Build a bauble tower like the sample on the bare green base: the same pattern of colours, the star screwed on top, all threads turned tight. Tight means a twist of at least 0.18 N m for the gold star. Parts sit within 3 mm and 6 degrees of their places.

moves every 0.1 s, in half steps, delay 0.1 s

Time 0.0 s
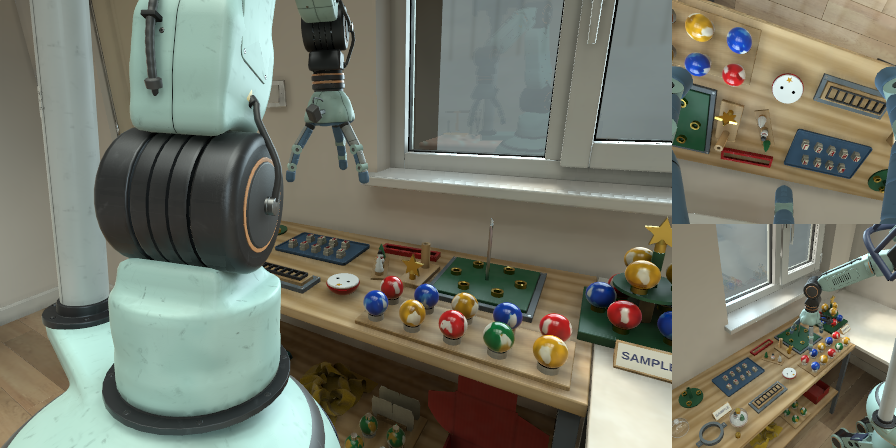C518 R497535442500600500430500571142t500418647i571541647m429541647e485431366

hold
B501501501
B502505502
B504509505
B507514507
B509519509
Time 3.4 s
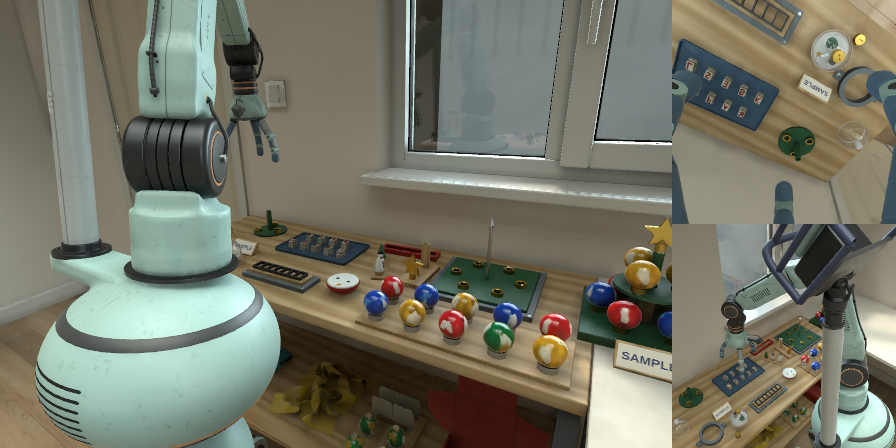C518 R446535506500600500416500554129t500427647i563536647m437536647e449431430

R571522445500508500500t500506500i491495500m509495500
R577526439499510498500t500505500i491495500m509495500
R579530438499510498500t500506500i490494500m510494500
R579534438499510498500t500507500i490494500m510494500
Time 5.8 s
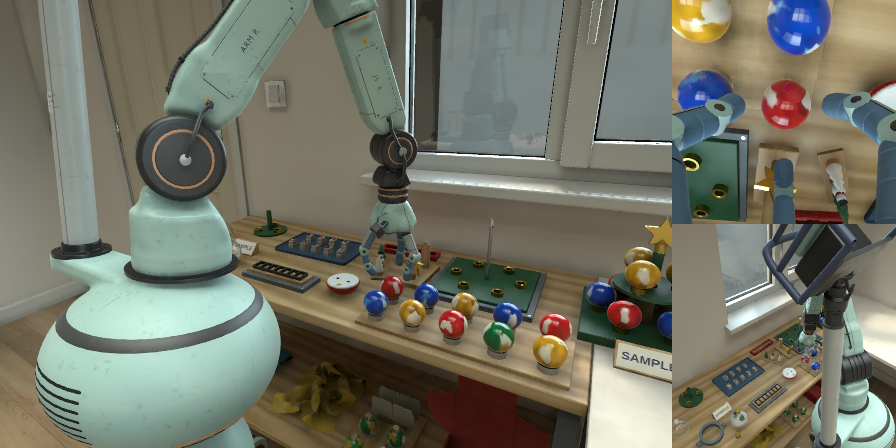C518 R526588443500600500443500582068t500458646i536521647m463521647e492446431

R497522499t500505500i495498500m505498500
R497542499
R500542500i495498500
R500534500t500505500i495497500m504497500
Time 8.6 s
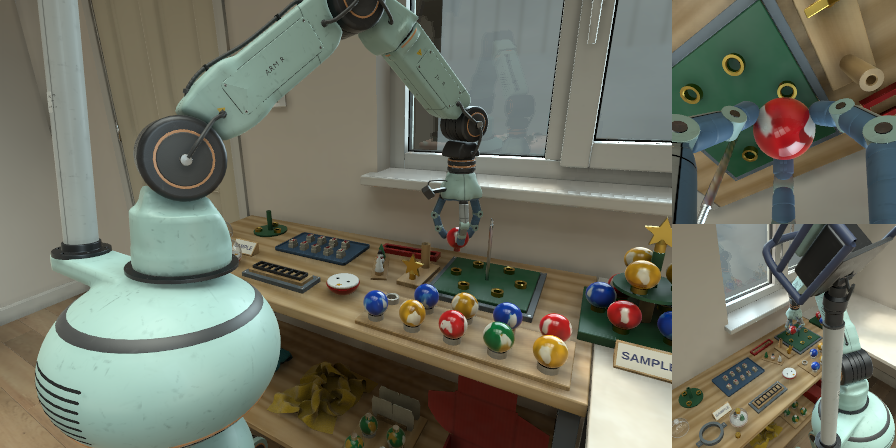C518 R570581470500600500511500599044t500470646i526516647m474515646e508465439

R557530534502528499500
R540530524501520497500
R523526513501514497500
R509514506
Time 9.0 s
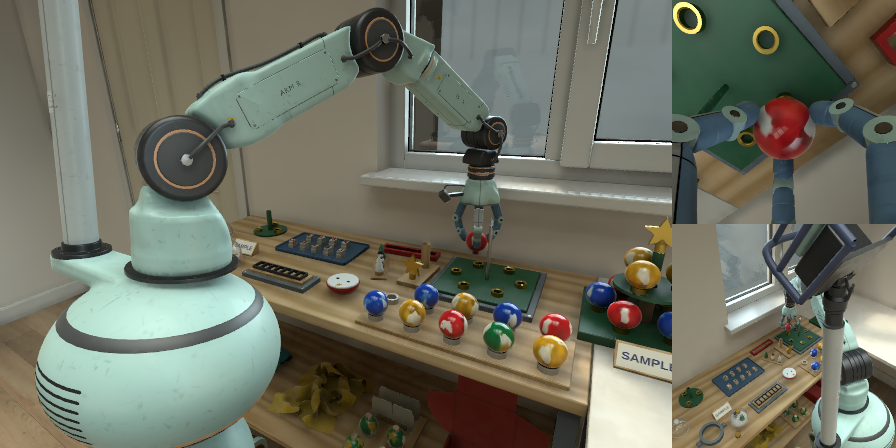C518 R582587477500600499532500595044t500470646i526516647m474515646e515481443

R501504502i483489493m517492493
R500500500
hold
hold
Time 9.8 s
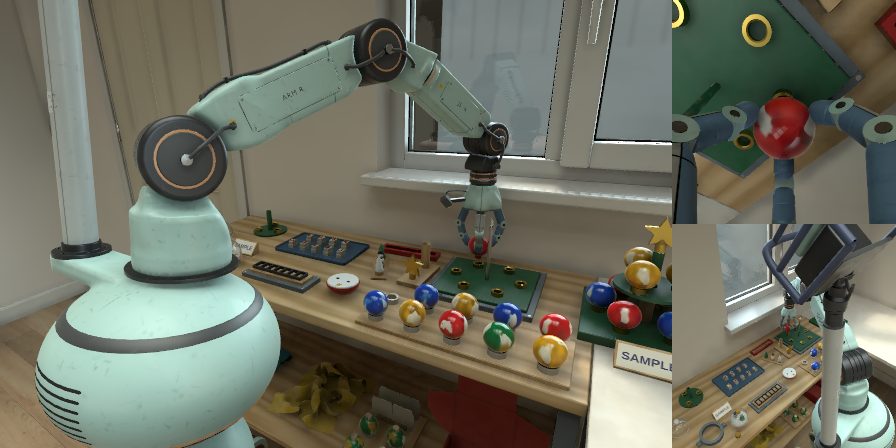C518 R584590478501600500535500594044t500470646i526515647m474515646e516483443

R502510499
R500510500
R500510500
R500510500
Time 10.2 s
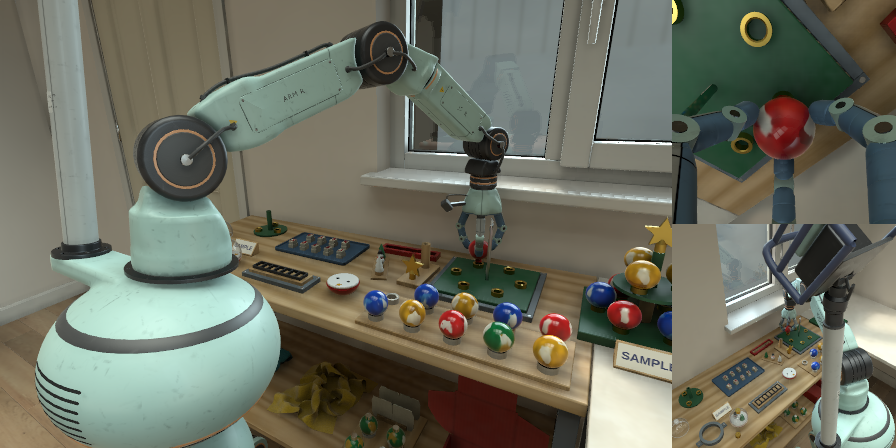C518 R584593478502600500534499594044t500470646i526515647m474515646e517485443

R500510500
R500510500
R500510500
R500508500
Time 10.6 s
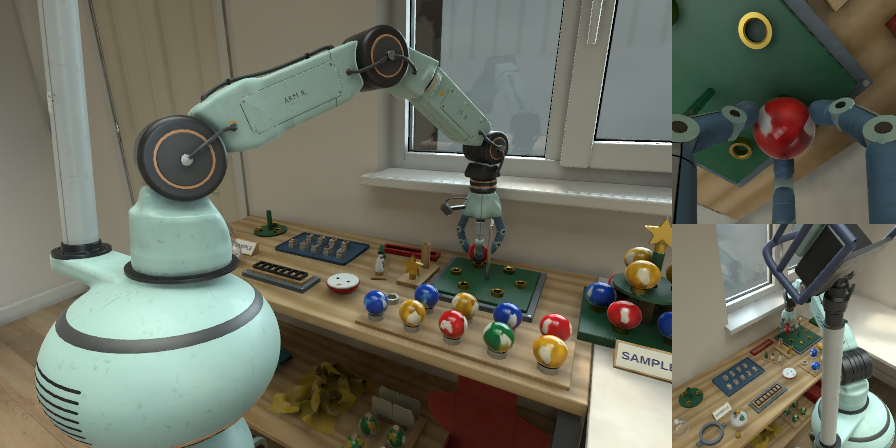C518 R584595478502600500534499594044t500470646i526515647m474515646e517486443

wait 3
Rt500506498i491495497m508496497
R500498500t500499500i499500500m501500500
Rt500498500i502501500m498501500
R500494500t500496500i503502500m497502500
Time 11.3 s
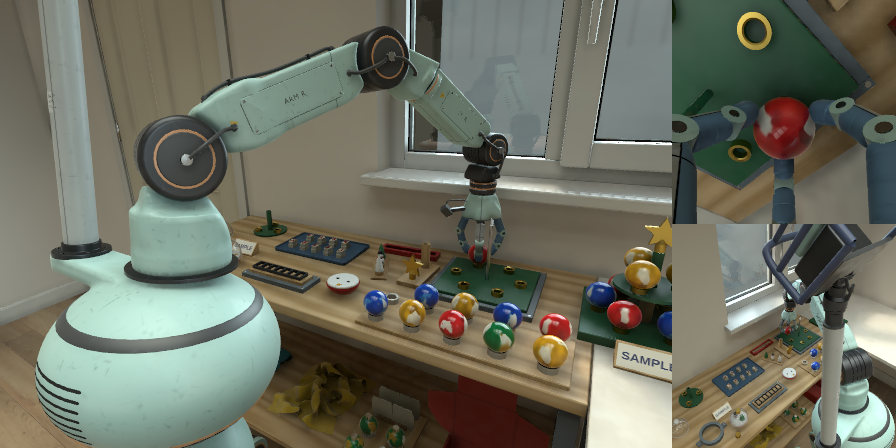C518 R584595478502600500534499594046t500469646i527515647m474515646e517486443

R500482500t500490500i509506500m491505500
R496468498t500490500i509506499m491505500
R480454492498496501500t500493500i507504499m493504500
R457448483498492501500
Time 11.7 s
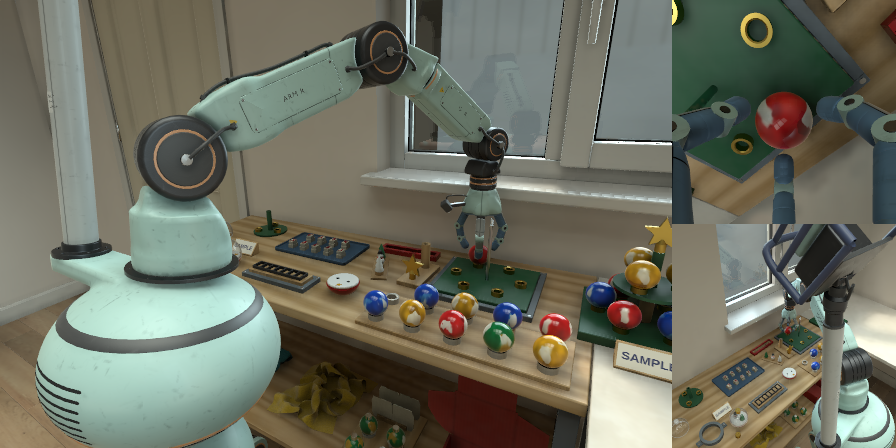C518 R583592478502600501534499594062t500460646i534520647m467519646e516483443

R436454466500490500500i501500500
R422470448498490501500
R419482436499488503500
R424494433499488503500i499500500
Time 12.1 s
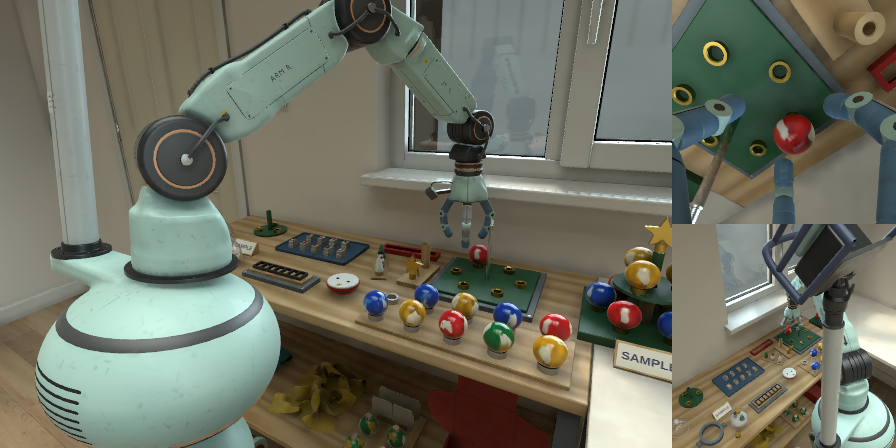C518 R571582470502600500527499596069t500458646i537521646m464521646e508466439

R428502428499488503500
R432508423498488501500
R436512418498490501500
R442516416498490504500
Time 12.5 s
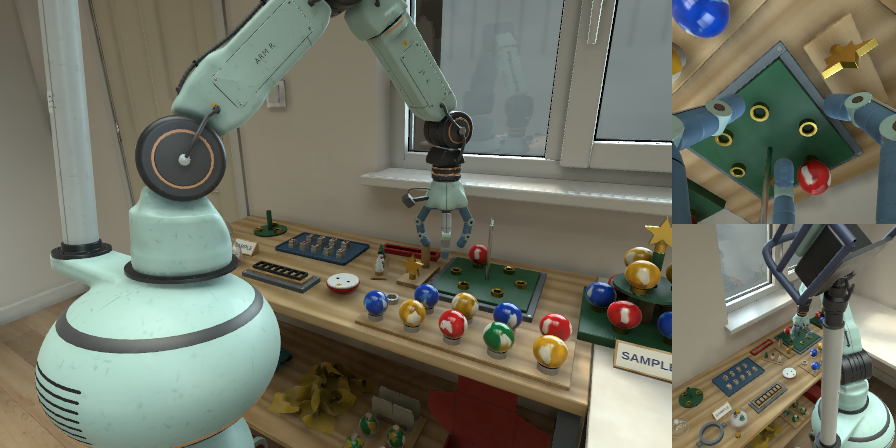C518 R554582454501600500518499598068t500458646i537521646m464521646e500454433

R455518422498490504500
R468520430498490501500
R480518448
R487516466498496501500
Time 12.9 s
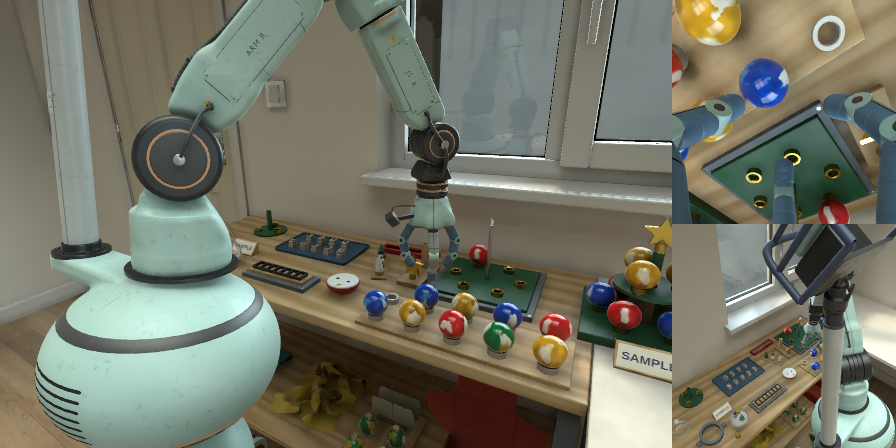C518 R544586437500600500510500599068t500458646i536521646m464521646e499450426

R493510483
R499504496
hold
hold
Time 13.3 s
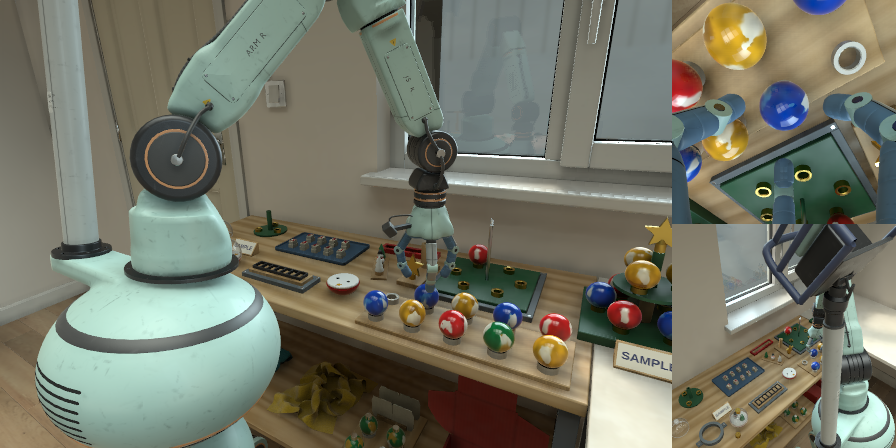C518 R542588432500600499509501600068t500458646i536521646m464521646e500450425

R500522500t500504500i496497500m504498500
R500542500
R500544500t500504500m504498500
R500534500502500499500t500504500i496498500m504498500
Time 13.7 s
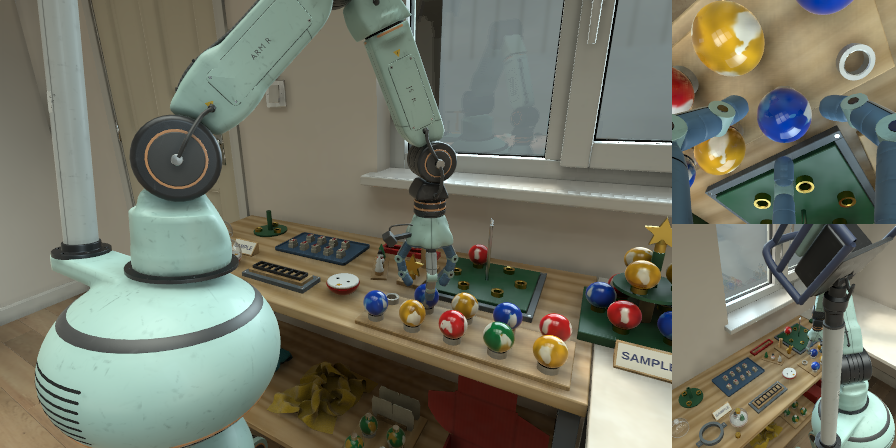C518 R542594432500600499509501600062t500461646i534519646m466519646e503453426

R500518500t500504500i496498500m504498500
R497506499t500504500i496498500m504498500
Rt500504500i496498500m504498500
R500500500t500504500i496498500m504498500
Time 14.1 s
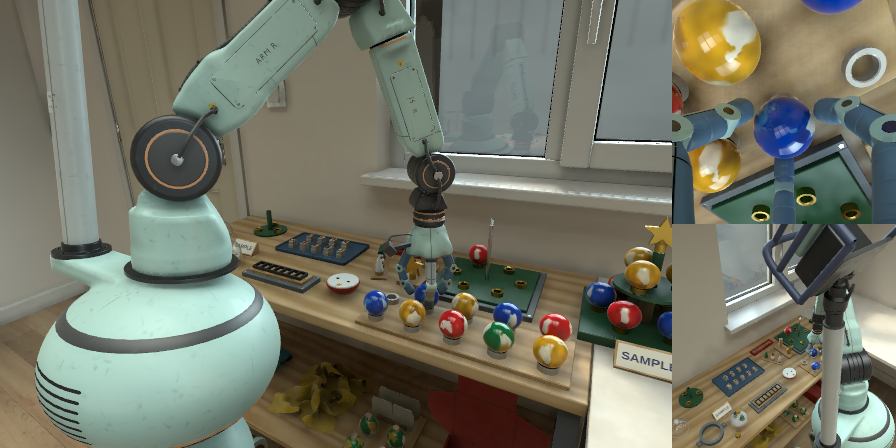C518 R542598432500600500509500600053t500466646i530517646m470517646e506456427

Rt500504500i496498500m504498500
Rt500504500i496498500m504498500
Rt500502499i497498499m503498499
Rt500507498i491494497m509494497
R500498500t500512496i484491494m515491494
R500484500t500513496i483491493m516490493
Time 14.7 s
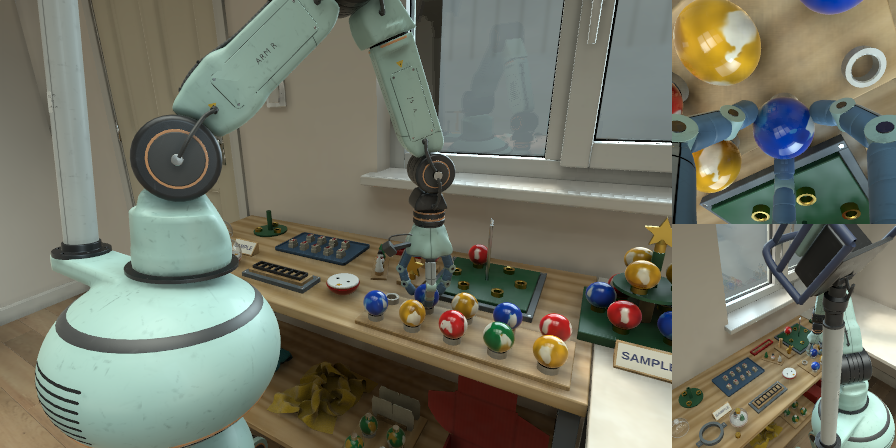C518 R542598432500600500509500600046t500469646i527515646m474515646e506456427

R502466503i484491493
R513456520
R528454542500502500500
R540462560500512500500i485491494m516492494
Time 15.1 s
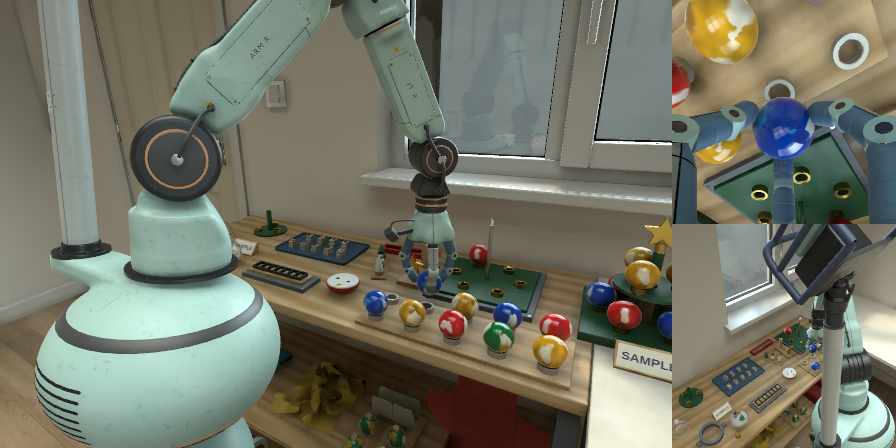C518 R544590435500600500509500600044t500469646i526515646m474515646e502452426

R549470570501524502500
R552480574501530502500
R554486577500534500500
R553498575500534500500
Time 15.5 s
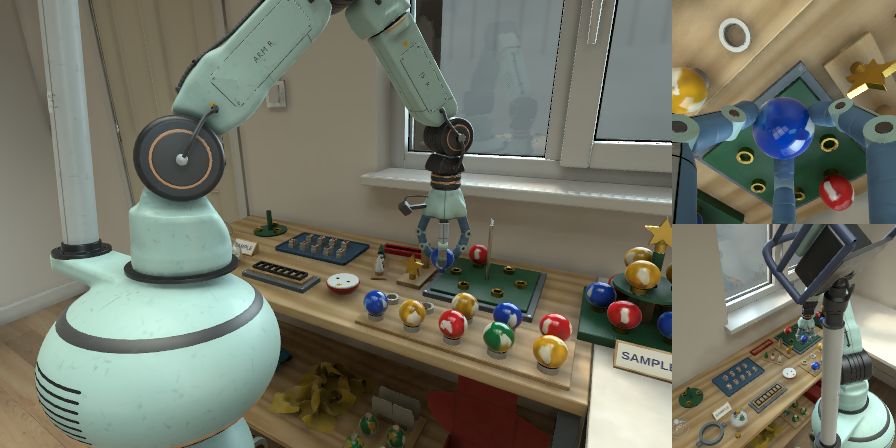C518 R555584451499600500527500596044t500469646i526515646m474515646e502454431

R553506575503534501500
R545520564503530501500
R534530552502526499500
R522530533502520499500
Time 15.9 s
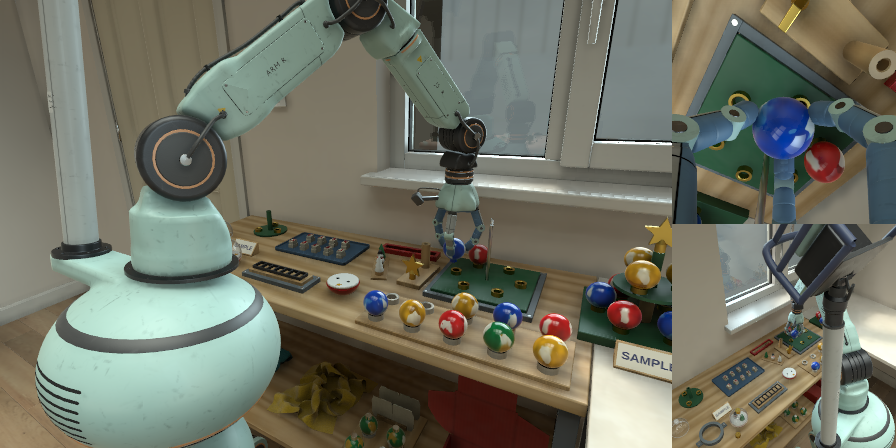C518 R565587466499600500550501587044t500469646i526515646m474515646e507464438

R512526518500512500500
R504518507500506500500
R501506502502502499500
hold
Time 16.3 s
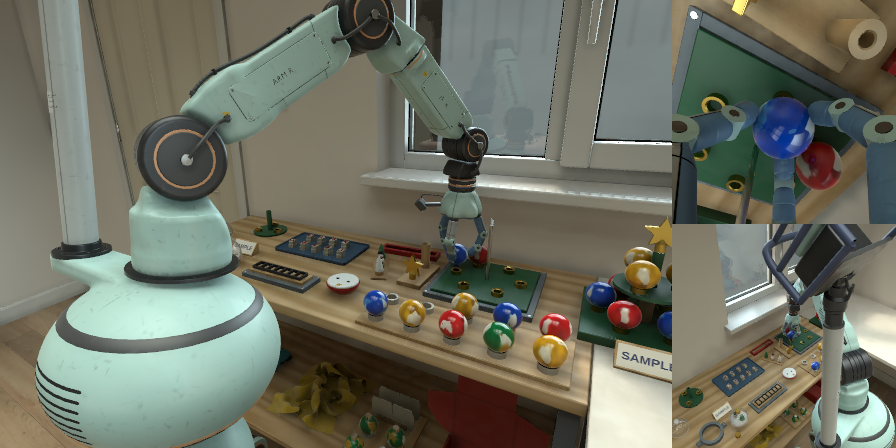C518 R568591470499600500557501582044t500469646i526515646m474515646e510471441

hold
R501502497
R501504497
R502506499
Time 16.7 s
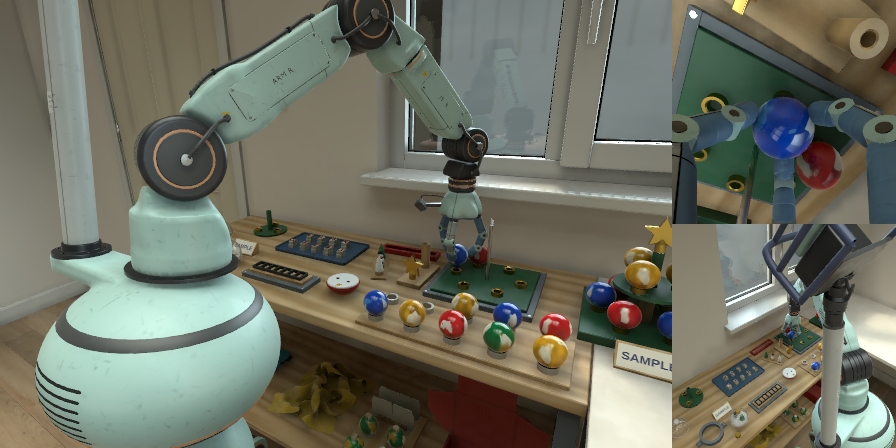C518 R568592470499600501557500582044t500469646i526515646m474515646e510470440

R502506499
R500508500
R500510500
R500510500
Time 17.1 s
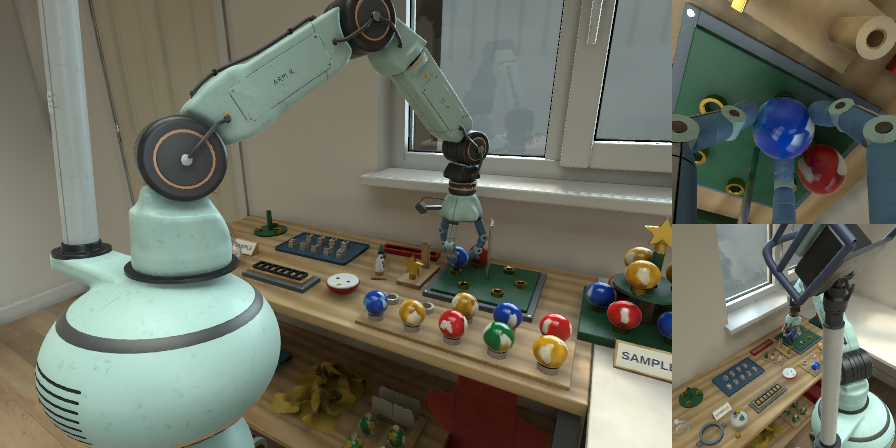C518 R568593469499600501557500582044t500469646i526515646m474515646e511471441

R500510500
R500510500
R500508500
R500506500
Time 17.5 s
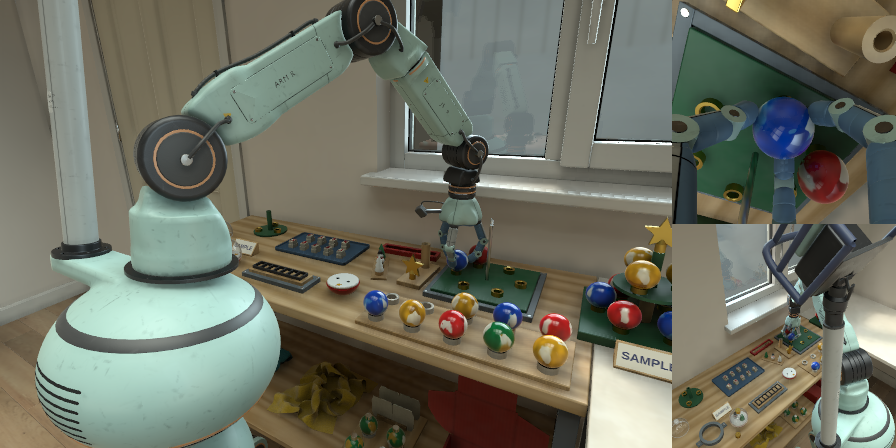C518 R568595470499600501557500582044t500469646i526515646m474515646e512473441

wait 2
R500500500t500506498i492496497m508495497
Rt500499500i499500500m501500500
R500498500t500498500i502501500m498501500
R500494500t500496500i503502500m496502500
R500482500t500490500i509505500m491505500
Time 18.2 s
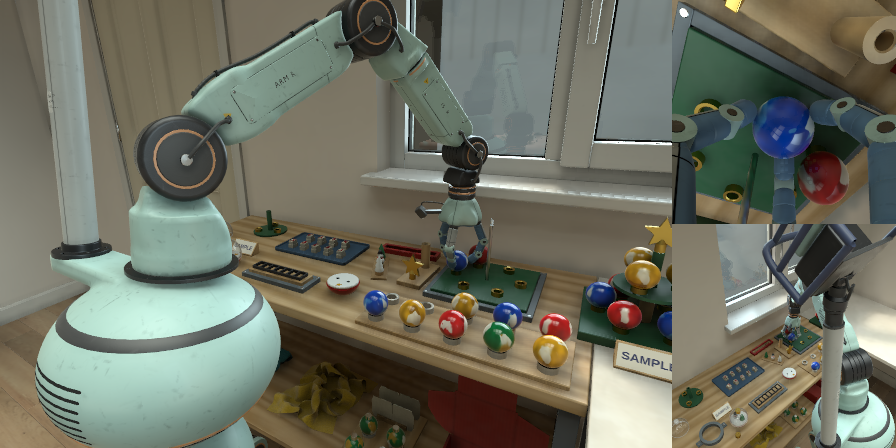C518 R568595470499600501557500582048t500467646i528516646m473516646e512473441

R495468496500504500500i509505500m491505500
R474458483500514500500i507504500
R454454468500524500500t500498500i503502500m497502500
R438460447498532501500
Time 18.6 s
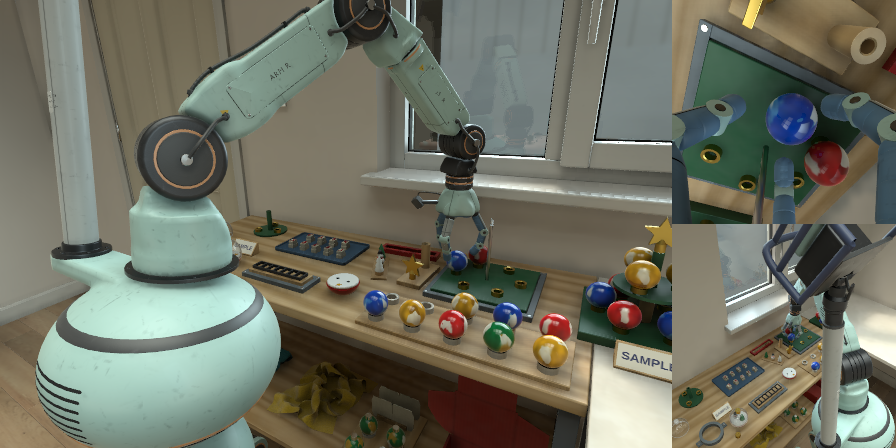C518 R564588467499600501563500578067t500458646i536521646m464521646e509467439

R432470430498534501500
R437478417498536501500
R453486409498536501500
R475496401498536501500
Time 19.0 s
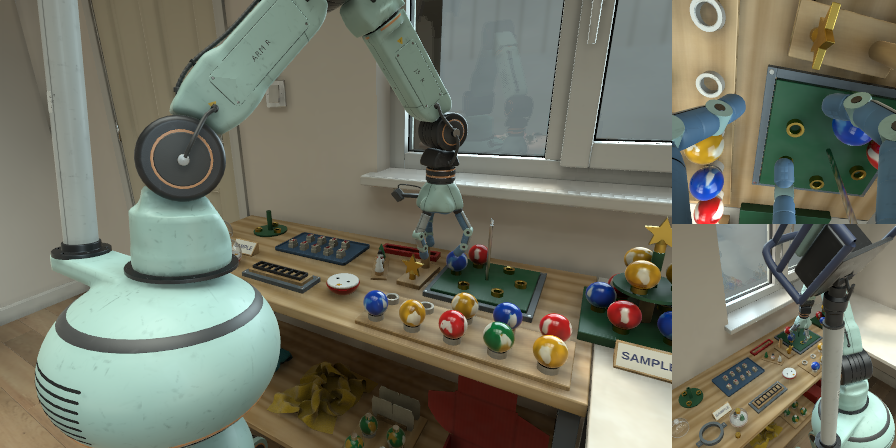C518 R551582451500600501581500559068t500458646i536521646m464521646e500453432

R496502397498536501500
R523508398498536501500
R543512406498536501500
R563516417498536501500
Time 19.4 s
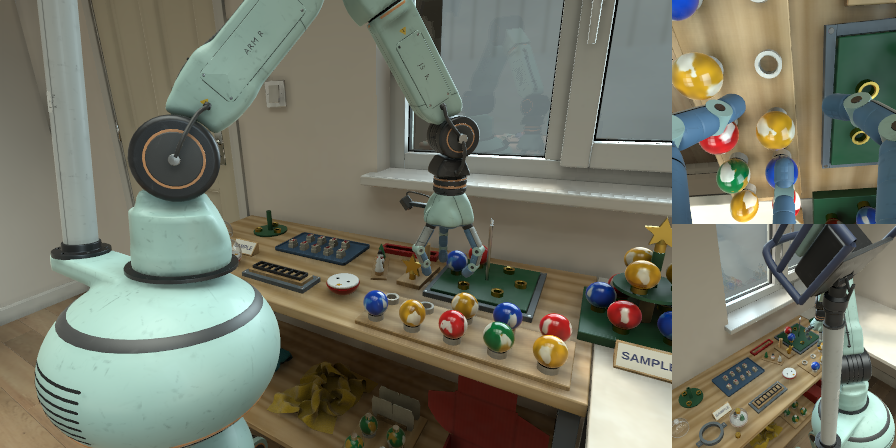C518 R552583429499600500594500534068t500458646i536521646m464521646e500449422

R576516430497534499500
R579516445497532499500
R573516461499528498500
R557516474499522498500
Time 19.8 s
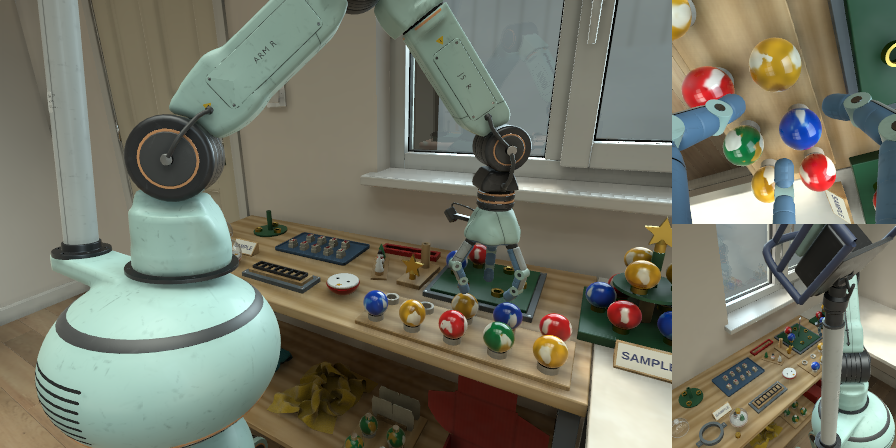C518 R568586415499600500600501509068t500458646i536521646m464521646e510457415

R538514484499514498500
R519508492
hold
hold
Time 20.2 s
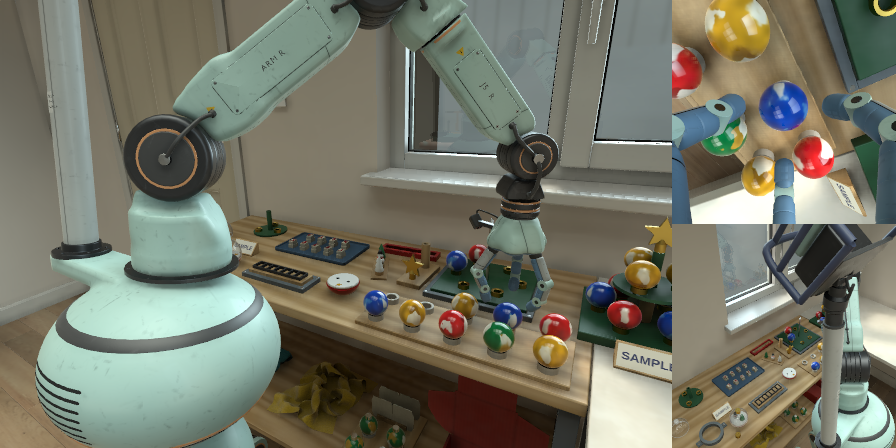C518 R575588411499600499600501500068t500458646i536521646m464521646e516462412

hold
R498520501t500505500i496498500m504497500
R498540501500502500500
R500544500t500505500i496498500
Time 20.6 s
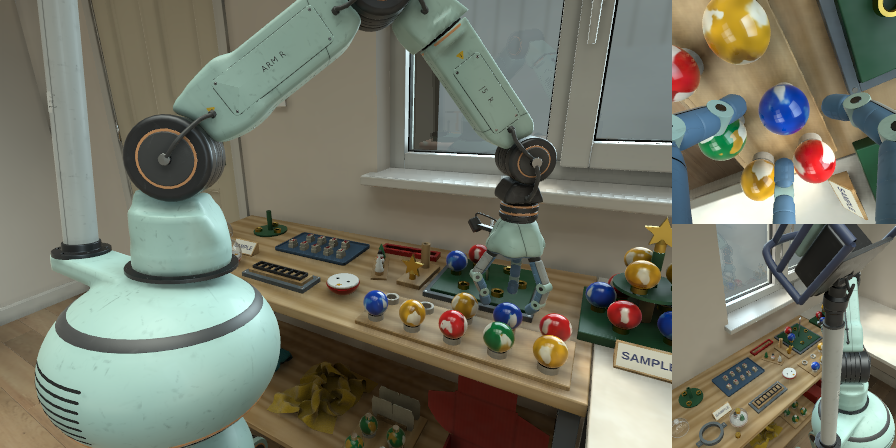C518 R575591412499600499600501500064t500460646i535520646m465520646e516463412

R500534500t500505500i496498500m504498500
R500520500t500505500i496498500m504498500
Rt500505500i496498500m504498500
Rt500505500i496497500m504498500
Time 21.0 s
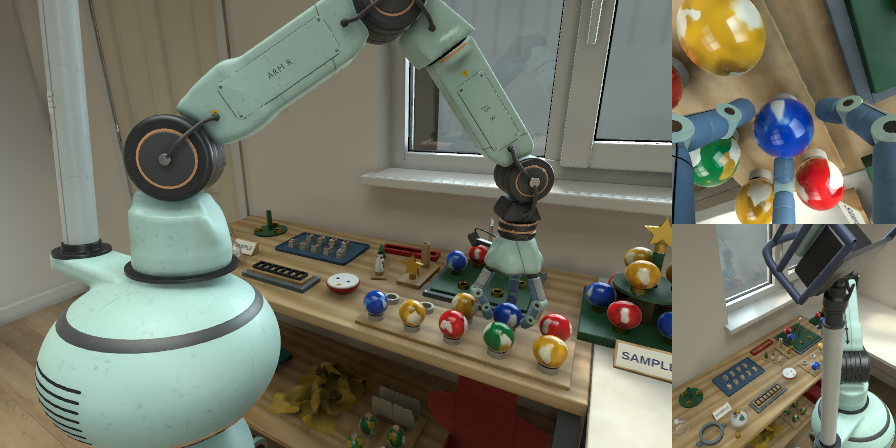C518 R575598412499600499600501500053t500466646i530518646m470517646e520468413

Rt500505500i496497500m504498500
Rt500502500i496498500m504498500
Ri499500500m501500500
Rt500506498i494496498m507496498
Rt500511496i488493495m513492495
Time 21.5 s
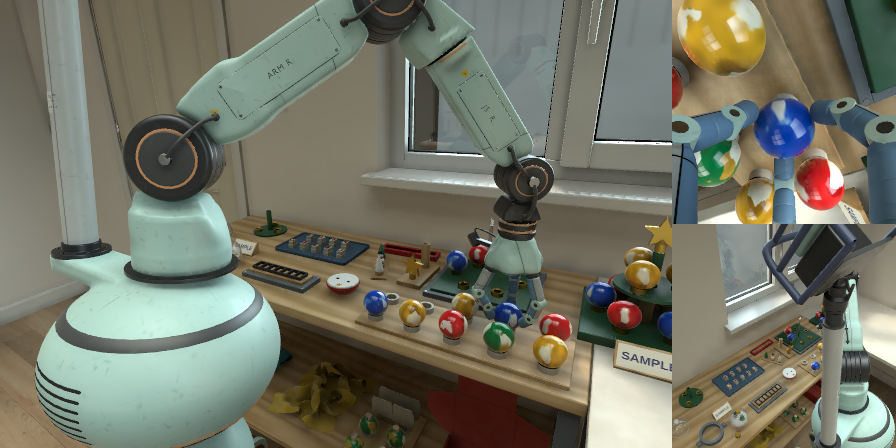C518 R575597412499600499600501500047t500469647i527516647m472516647e520468413

R500498500t500514495i483490493m517490493
R500486500
R499470503
R502456513
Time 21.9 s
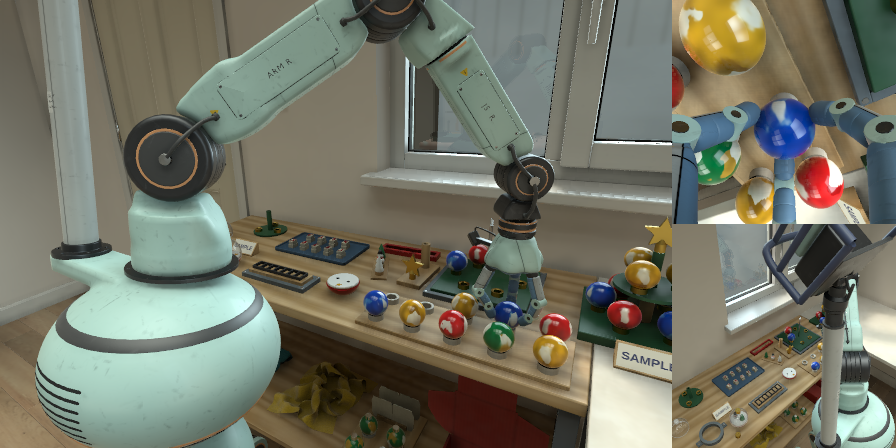C518 R575596412499600499600501500044t500471646i526515646m473516646e519467413

R507450529502498499500
R513458552
R516470571
R520482580
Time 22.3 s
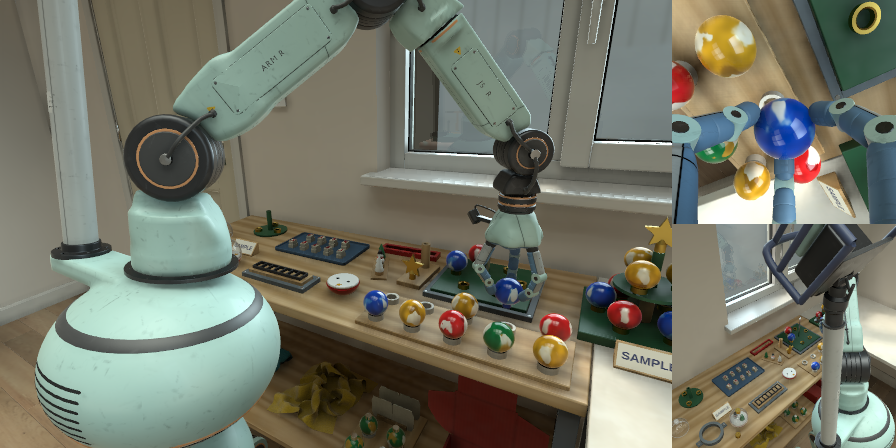C518 R576587418500600500600500500044t500471646i526515646m473516646e515462415

R521492582
R517504573
R514512560501500497500
R510516544
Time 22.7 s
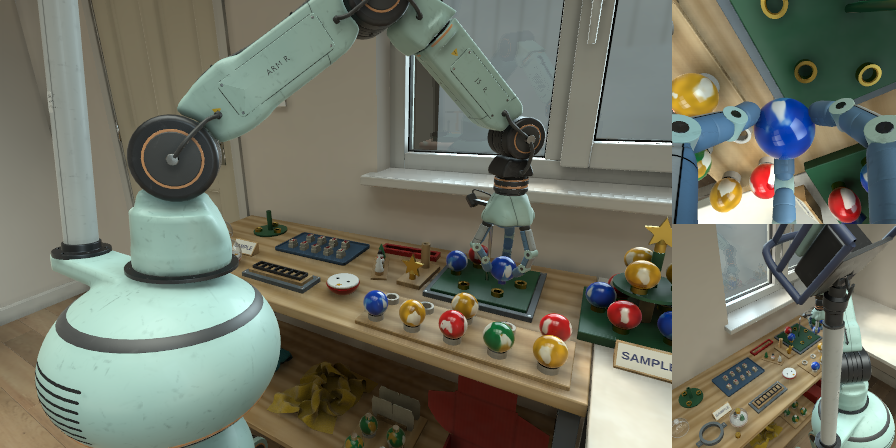C518 R580585435500600500600500500044t500471646i526515646m473516646e515466423

R506518527
R503512512
R502504503
hold
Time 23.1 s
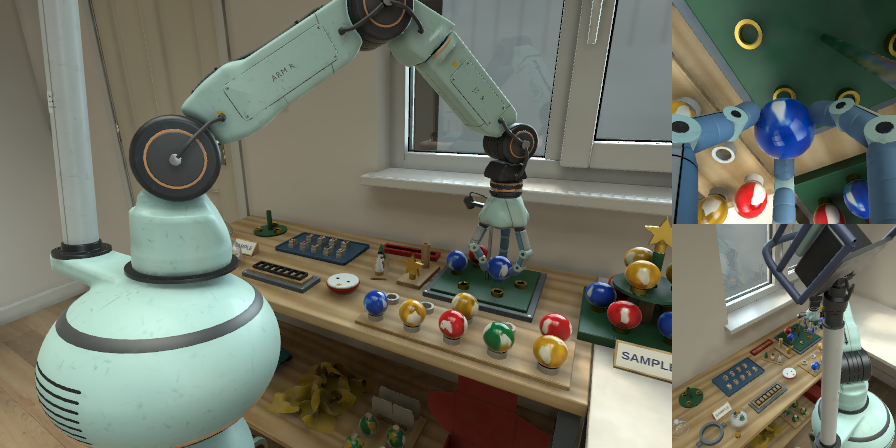C518 R582588442501600500600499500044t500471646i526515646m473516646e516469426

hold
hold
R500504500
R500510500
R500512500
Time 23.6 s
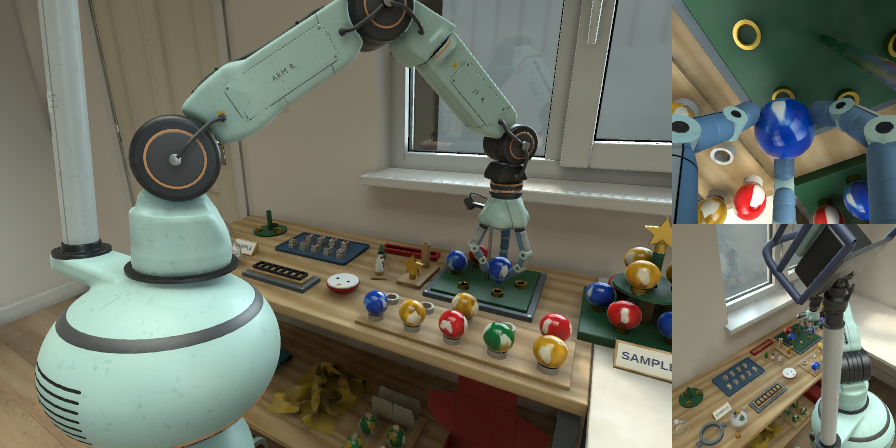C518 R582589442501600500600499500044t500471646i526515646m473516646e517469426

R500510500
R500510500m516489493
R498510501
R500512500
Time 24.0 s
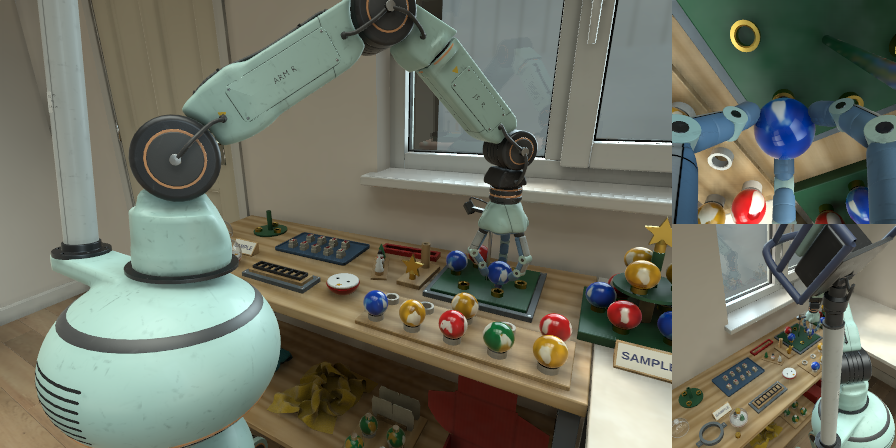C518 R582591442501600500600499500044t500471646i526515646m473515646e517471427

R500512500
R500510500501500502500
R499510498
R499512498
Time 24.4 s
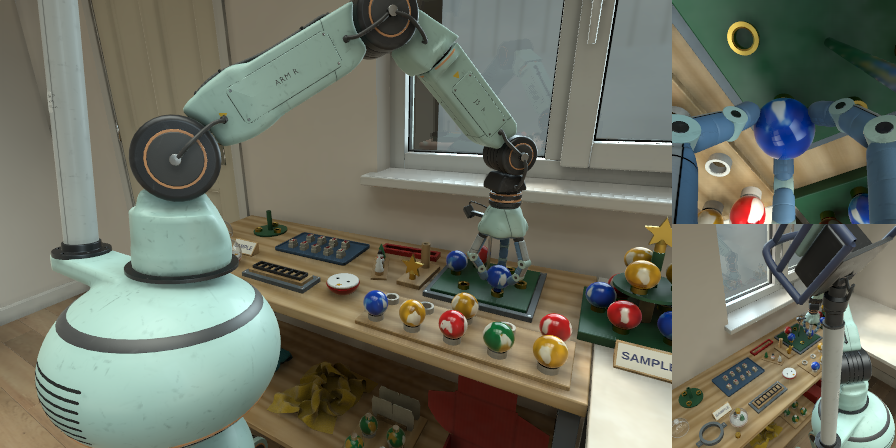C518 R582593442500600500600500500044t500471646i526515646m473515646e518472427

R500510500
R500508500
R500506500
R500504500
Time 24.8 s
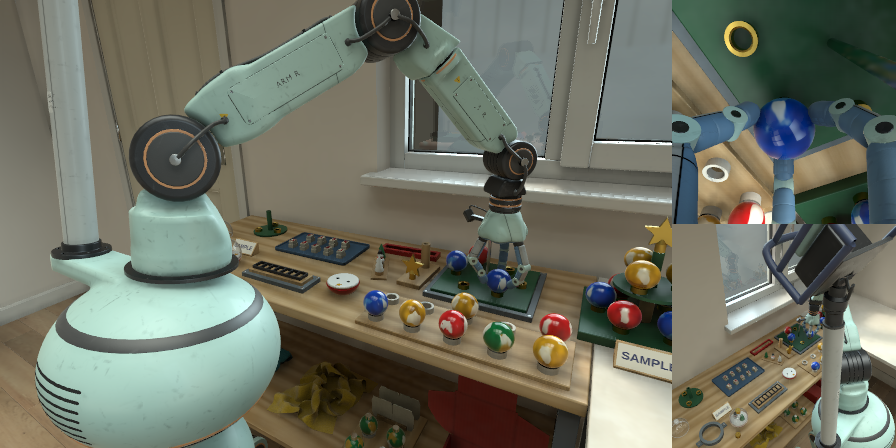C518 R582595442500600500600500500044t500471646i526515646m473515646e519474427

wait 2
Rt500507498i492495497m508495497
R500500500t500499500i499500500m501500500
R500498500t500498500i502501500m498501500
R500494500t500496500i504502500m497502500
R500482500t500489500i509505500m491505500
R499468496t500489500i509505500m491505500
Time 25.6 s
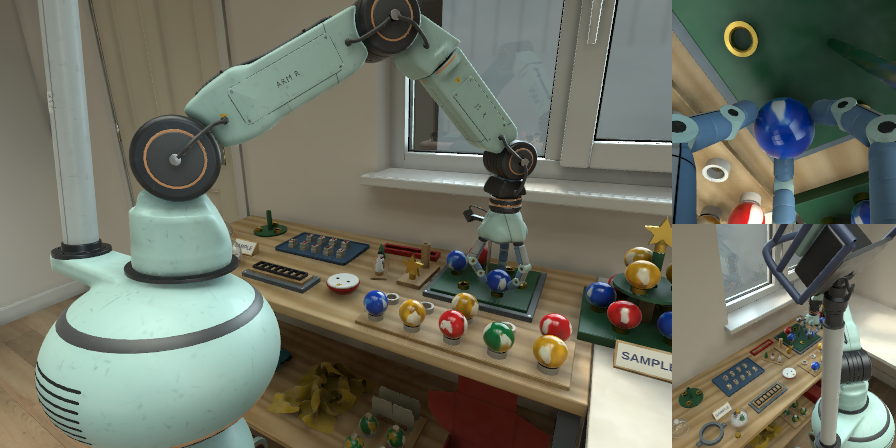C518 R582595442500600500600500500049t500468646i528516646m471516646e519474427

R506458472t500493500m494504500
R512456446i503502500
R519466420498500501500
R522480403
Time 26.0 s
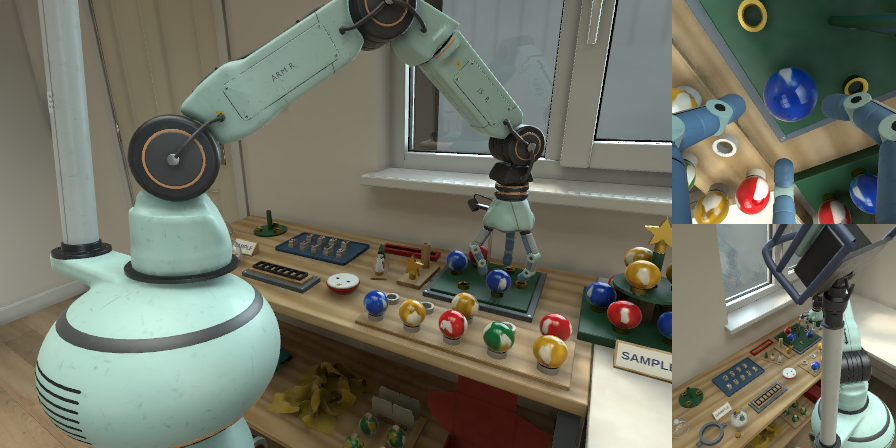C518 R583587436501600501600499500068t500458646i536521646m464521646e517468423

R525492397
R523500401
R521508409
R517516421
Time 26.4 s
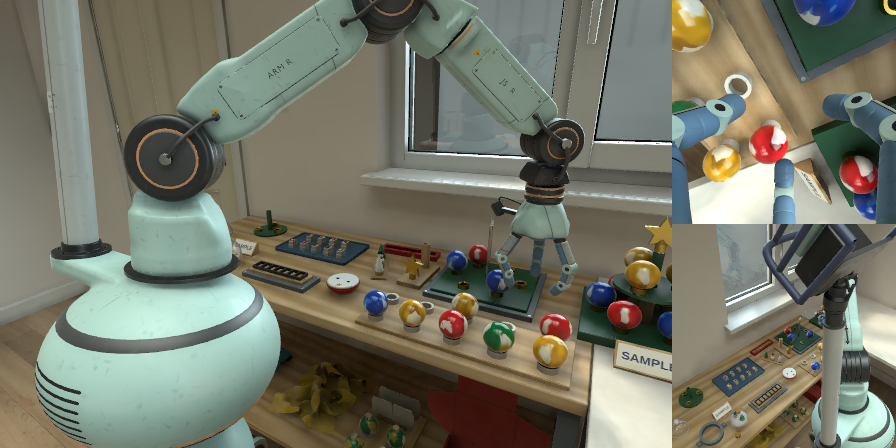C518 R588584414500600500600500501068t500458646i536521646m464521646e520468412

R513520443
R508518466
R504510485
hold
